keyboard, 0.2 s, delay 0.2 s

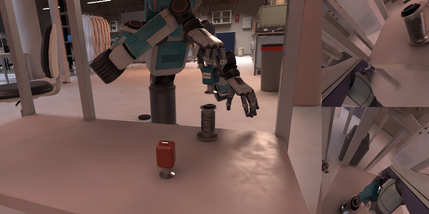R 157 94 722, 0 100 0, 71 0 -71, 37, tips 15 20 122, 23 73 123, 6 72 123, -8 28 65, -17 31 56. L 299 279 869, 0 100 0, -42 0 91, 93, tips 15 10 122, 21 -103 119, 4 -105 123, -13 -106 119, -28 -102 98. Camera 777, -1 27 96, 100 5 0

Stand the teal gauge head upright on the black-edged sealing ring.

R> d2 f17 x15
